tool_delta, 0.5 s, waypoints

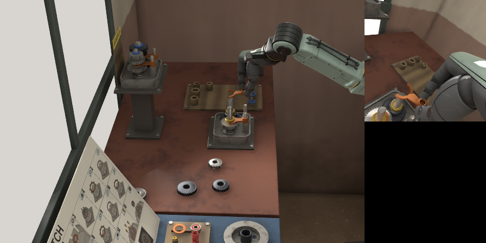R 142 929 1577, -19 98 2, -31 -8 95, 3, tips 19 40 148, 22 70 150, 8 54 75, -14 51 67. Base. Camera 1079, -3 55 83, 100 5 0

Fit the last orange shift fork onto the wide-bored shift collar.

R496493511498504516498t504513497i502487496m500500500r500499501 B500500500
